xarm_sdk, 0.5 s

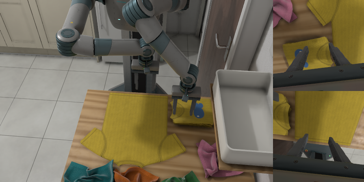R 426 135 144, 0 -1 -100, 11 -99 1, 70. L 514 342 102, -1 0 -100, 11 -99 0, 70. Base. Camera 1395 308 1184, -66 -15 -74, -21 98 -1
right.set_servo_cartesian([425.8, 135.0, 144.2, 179.5, 0.1, 6.2])
right.set_gripper_position(466)
left.set_servo_cartesian([514.3, 342.3, 101.6, -179.9, 0.4, 6.4])
left.set_gripper_position(466)
base.move(0.0, 0.0, 0.0)

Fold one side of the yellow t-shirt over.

right.set_servo_cartesian([384.4, 207.2, 85.6, 179.8, 0.0, 7.1])
right.set_gripper_position(340)
left.set_servo_cartesian([594.5, 359.4, 76.8, -180.0, 0.3, 7.2])
left.set_gripper_position(347)
